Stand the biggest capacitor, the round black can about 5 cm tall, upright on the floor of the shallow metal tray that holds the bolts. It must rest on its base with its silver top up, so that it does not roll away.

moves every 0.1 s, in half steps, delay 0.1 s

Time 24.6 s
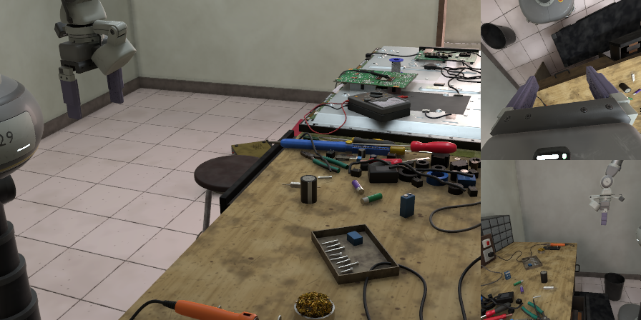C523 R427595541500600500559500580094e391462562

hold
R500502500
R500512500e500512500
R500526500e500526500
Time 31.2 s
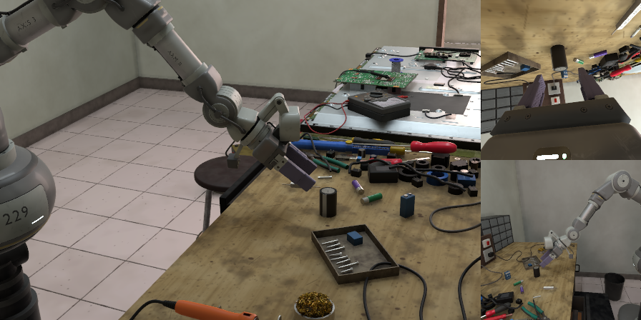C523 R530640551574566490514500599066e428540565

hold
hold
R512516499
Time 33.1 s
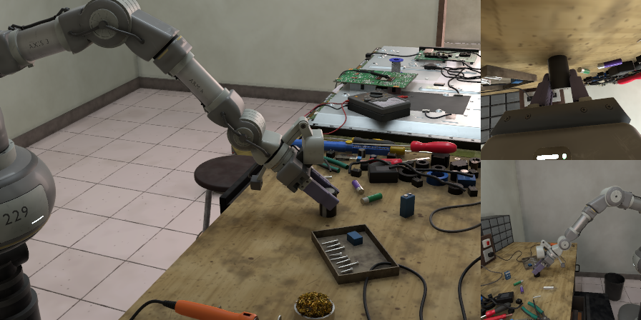C523 R541652549574566489514500599035e435556564

R500488500500500500490
R500468498500500500490
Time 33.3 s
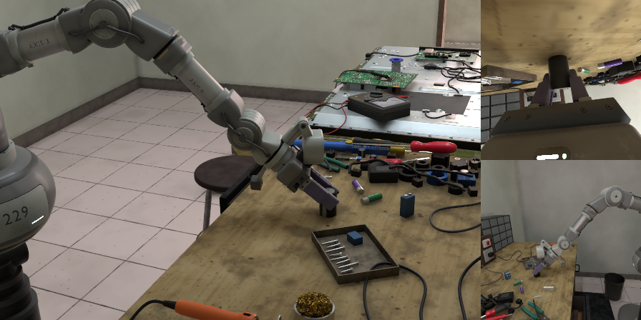C523 R541652549574566489514500599035e435556564

R505444480500502498500
R511428447500508500500
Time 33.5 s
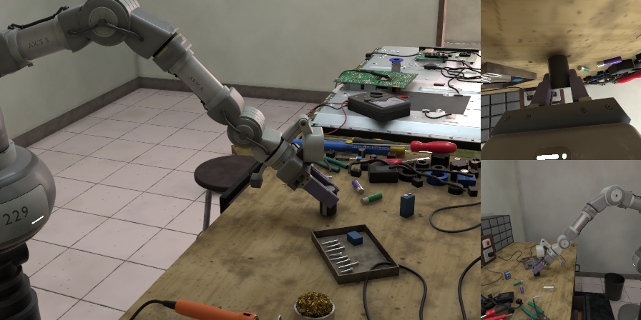C523 R541650549574566489514500599035e435556564

R519432409500514500500
R527452377500518500500
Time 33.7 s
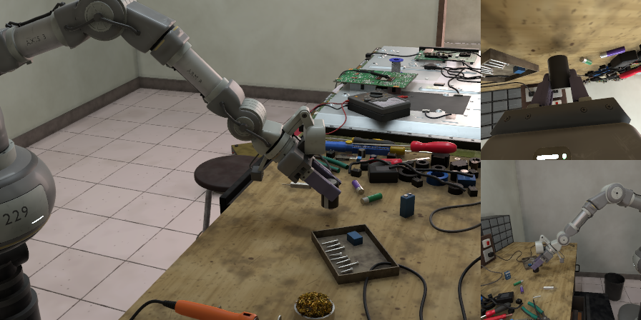C523 R542644545574566488516500599035e434553563

R533474358498520500500
R533488348498520498500
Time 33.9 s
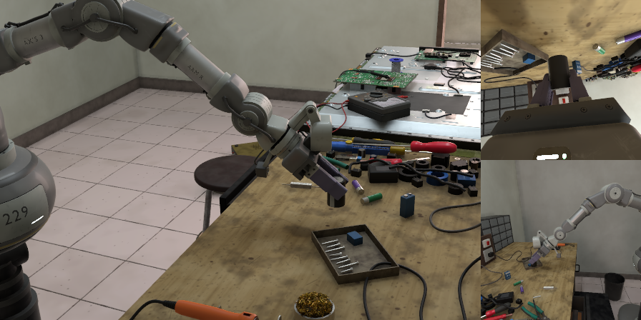C523 R544641536573566484521499598035e433553560

R533498350498520498500
R530506360500518498500
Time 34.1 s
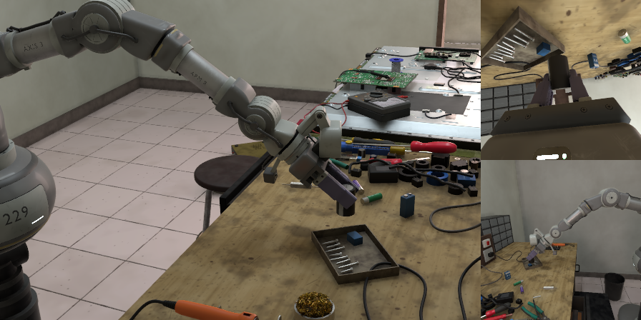C523 R547640524572566480526500596035e434557556

R525518385
R515526423498508498500
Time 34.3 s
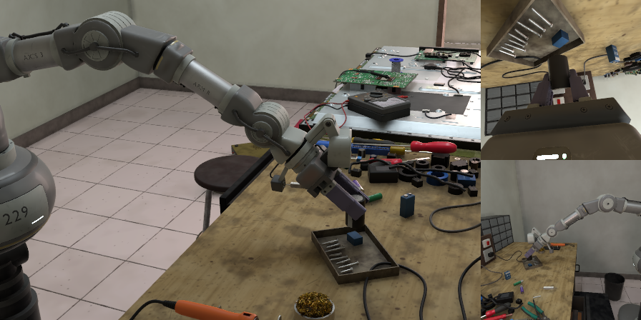C523 R550641513571566477531499595035e435564551

R506528458
hold
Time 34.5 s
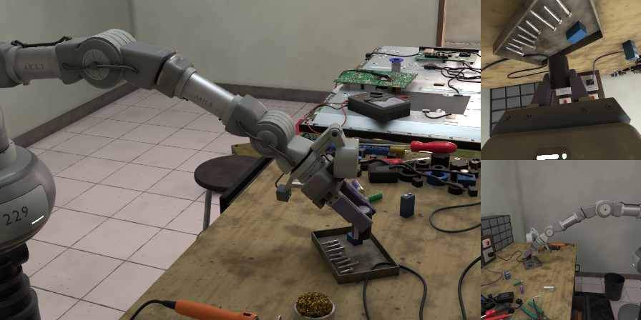C523 R551643507571566476533499594035e435572548

hold
R500502498500500500500
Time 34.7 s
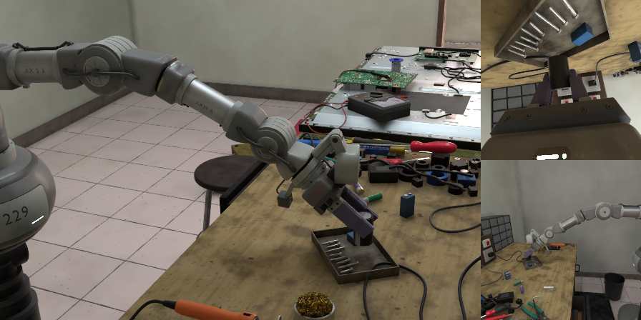C523 R551644505571565475533500594035e435575547

hold
hold
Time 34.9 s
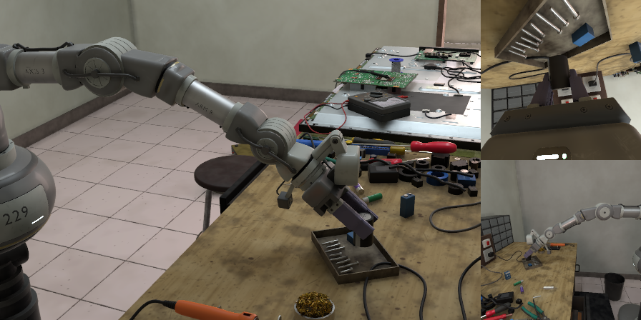C523 R551645505571565475533500594035e435576547

hold
R500512502
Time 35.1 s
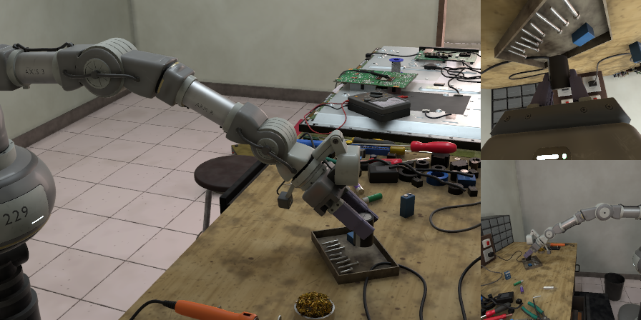C523 R551645505571565475533500594035e435576547

R500524502
R500532500
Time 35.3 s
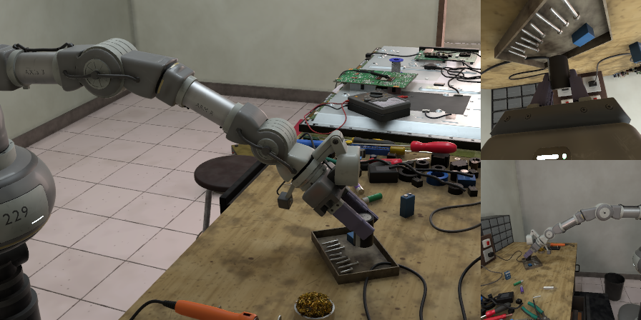C523 R551645505571566475533500594035e435576547

R500532500
R500528500
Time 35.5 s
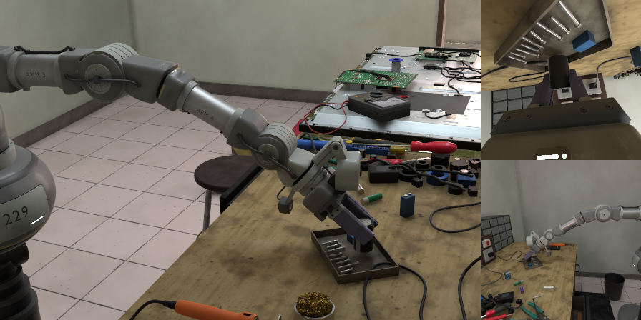C523 R551648505571566475533500594035e435578547

R500522500
R498516500
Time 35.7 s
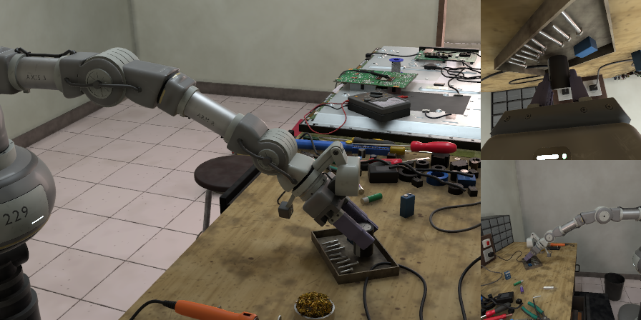C523 R551650505571566475533500594035e435581547

hold
hold
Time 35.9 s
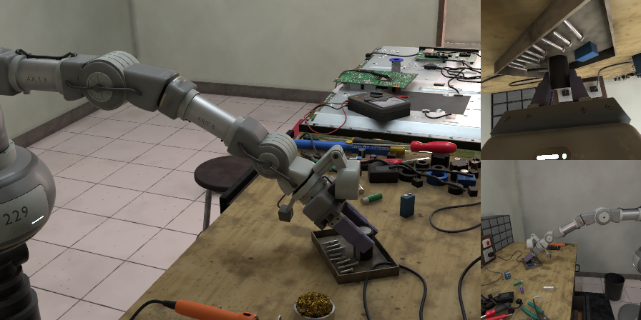C523 R551652505571565475533500594035e435582547

hold
R500502500500500502531
hold
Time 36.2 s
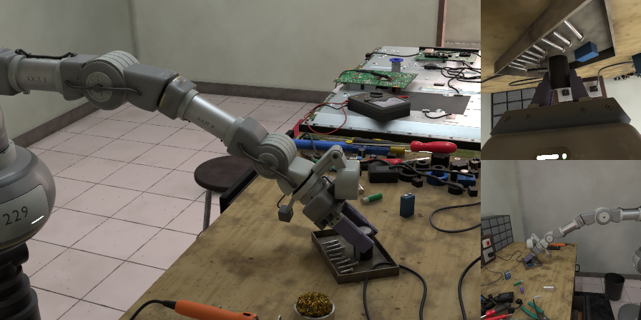C523 R551652505571565475533500594035e435582547

hold
R500502500500500500500
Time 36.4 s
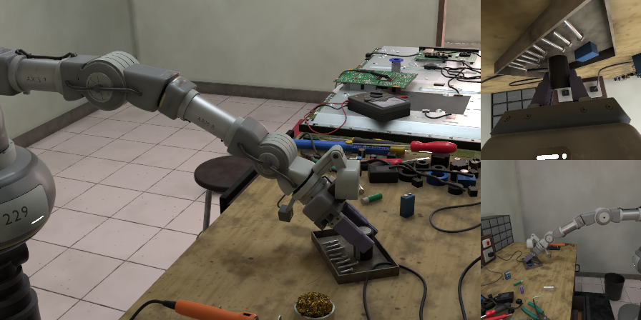C523 R551652505571566475533500594035e435583547

hold
hold
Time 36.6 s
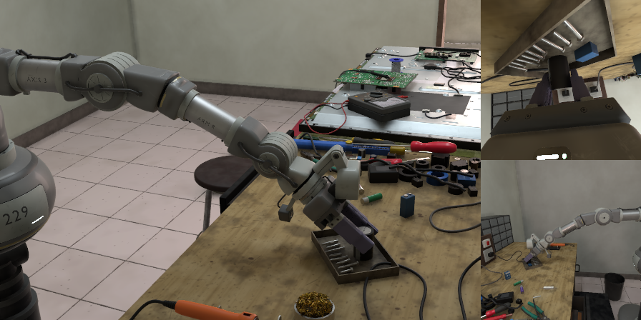C523 R551652505571566475533500594049e435583547

hold
hold
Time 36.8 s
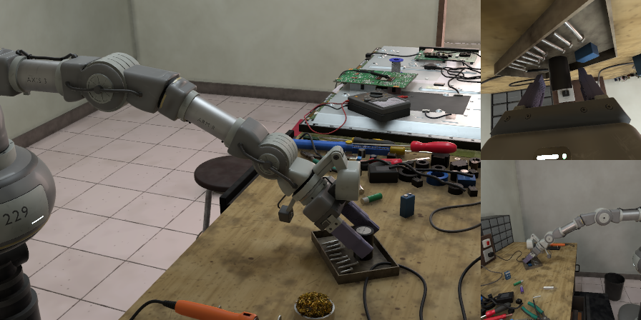C523 R551652505571566475533500594066e435583547

R494490502
R486474505
R469448510
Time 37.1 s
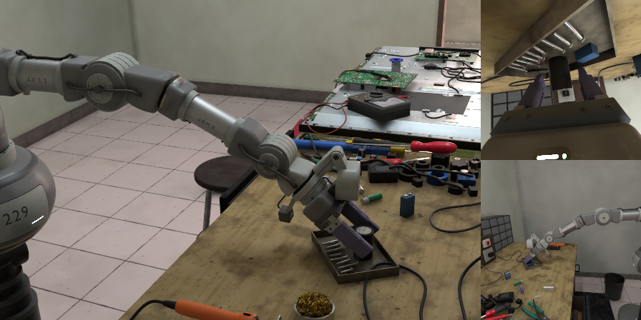C523 R551652505571566475533500594066e435583547

R451420517
R439404522
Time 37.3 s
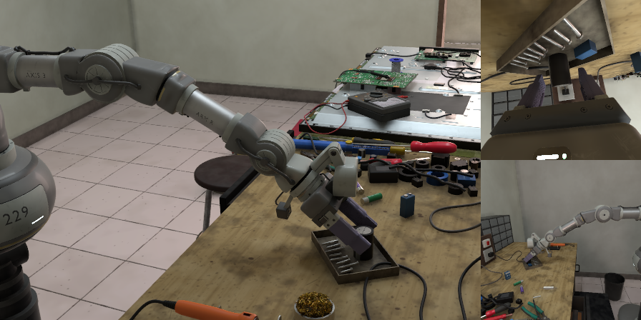C523 R550649506571566475533500594066e435577547

R434398524
R443410521
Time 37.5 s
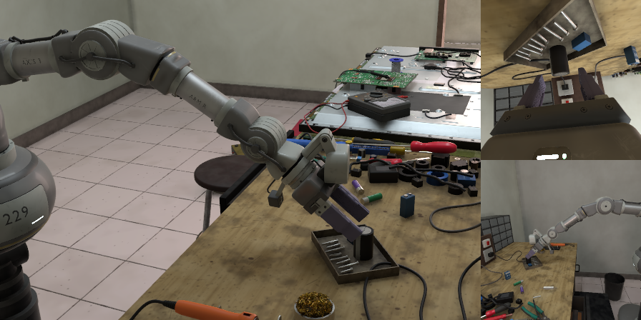C523 R546642507572565475533500594066e433564547

R457430515
R471454510
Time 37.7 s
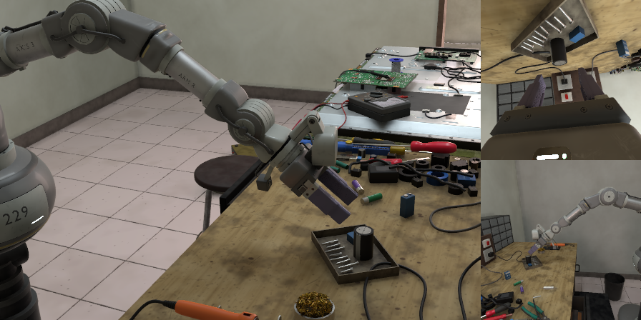C523 R541635509572565475533500594066e430553548

R484476505
hold
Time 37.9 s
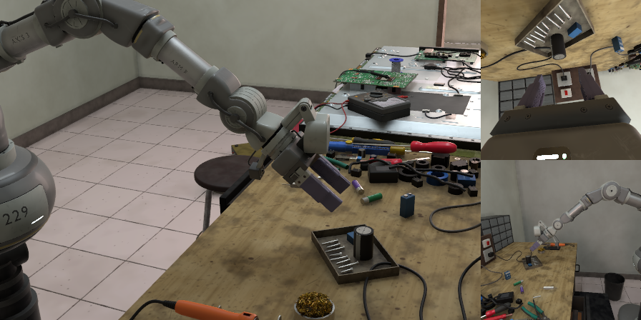C523 R538630510571565475533500594066e428548549

hold
hold
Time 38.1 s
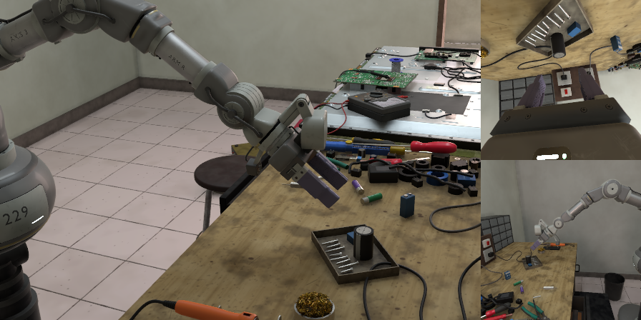C523 R537629510571565475533500594066e427546549

hold
hold
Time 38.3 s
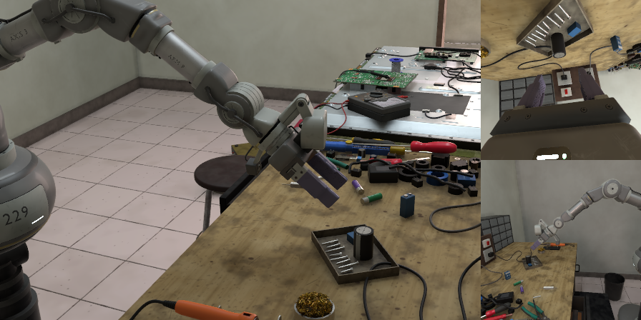C523 R537629510571566475533500594066e427546549

hold
hold
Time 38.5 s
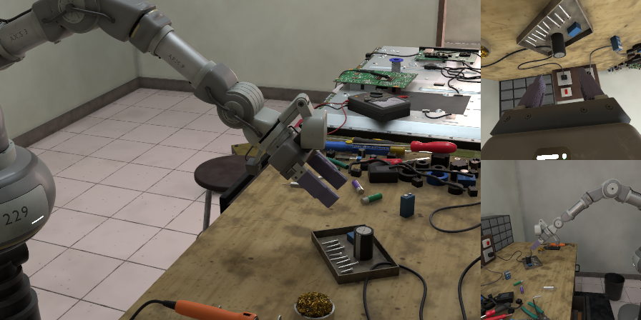C523 R537629510571566475533500594066e427546549

hold
hold
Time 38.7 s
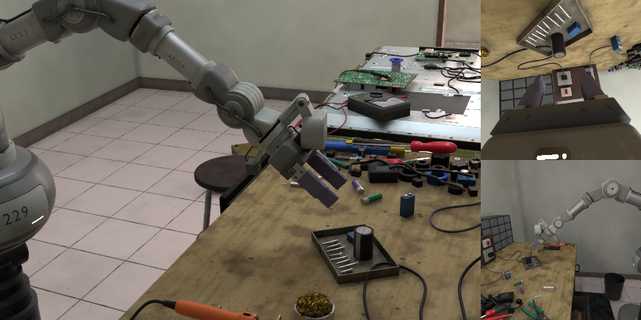C523 R537629510571566475533500594066e427546549

hold
hold
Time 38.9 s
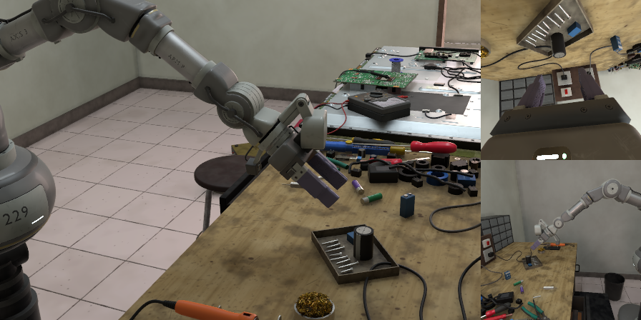C523 R537629510571566475533500594066e427546549

done
